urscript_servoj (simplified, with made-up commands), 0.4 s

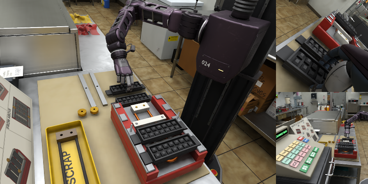R joints 94 92 -110 125 116 -43 -54, 343 -237 33, 5 13 -99, 35 93 14, 38, tips 13 15 105, 20 65 105, 5 65 105, -8 34 51, -17 34 46. Torso joints 578. Base. Camera 797 207 484, -62 -51 -60, -70 71 11
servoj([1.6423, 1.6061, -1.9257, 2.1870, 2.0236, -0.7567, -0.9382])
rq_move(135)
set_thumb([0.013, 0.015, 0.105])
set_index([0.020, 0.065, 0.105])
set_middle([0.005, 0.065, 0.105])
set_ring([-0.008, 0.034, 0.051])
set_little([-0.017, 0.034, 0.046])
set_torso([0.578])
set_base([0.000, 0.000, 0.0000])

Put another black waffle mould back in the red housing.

servoj([1.6590, 1.6167, -1.8970, 2.1985, 2.0281, -0.7904, -0.9121])
rq_move(181)
set_thumb([0.017, 0.054, 0.088])
set_index([0.018, 0.043, 0.099])
set_middle([0.005, 0.044, 0.098])
set_ring([-0.008, 0.034, 0.049])
set_little([-0.018, 0.034, 0.044])
set_base([0.000, 0.000, 0.0003])
